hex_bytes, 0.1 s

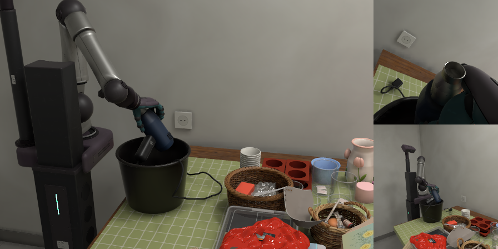R -148 590 1553, 19 95 23, 52 -30 80, 61, tips 17 8 125, 21 82 125, 4 85 125, -13 83 121, -28 77 109. Camera 865, -1 36 93, 100 2 0

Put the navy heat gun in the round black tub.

7F37A68C280080080085F800800800800800800800800800800800800800800800
